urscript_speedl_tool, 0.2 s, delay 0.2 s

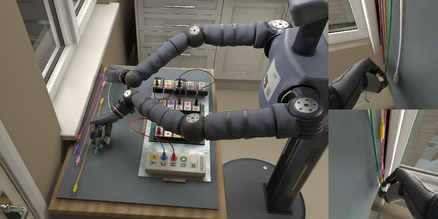R -214 934 1141, 5 54 84, -100 0 6, 0, tips 14 36 125, 16 58 127, 6 45 63, -10 43 56, -22 41 51. L -246 934 726, -13 54 -83, 99 -1 -16, 0, tips 15 -38 125, 15 -59 127, 7 -45 63, -10 -43 56, -22 -42 51. Base. Camera 977, 0 71 70, 100 -1 0

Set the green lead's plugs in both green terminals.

speedl(in_tool([-0.072, -0.036, -0.115, -0.01, 0.51, -0.04]), a=5) # right
rq_move(255) # right
set_thumb([0.001, 0.009, -0.006]) # right
set_index([0.000, -0.012, -0.004]) # right
set_middle([0.000, 0.000, 0.000]) # right
set_ring([-0.005, -0.001, -0.005]) # right
set_little([-0.001, 0.005, 0.000]) # right
speedl(in_tool([-0.097, 0.040, -0.086, -0.03, 0.52, -0.01]), a=5) # left
rq_move(255) # left
set_thumb([0.000, 0.000, 0.000]) # left
set_index([0.000, 0.000, 0.000]) # left
set_middle([0.000, 0.000, 0.000]) # left
set_ring([0.000, 0.000, 0.000]) # left
set_little([0.000, 0.000, 0.000]) # left
set_base([0.000, 0.000, 0.00])
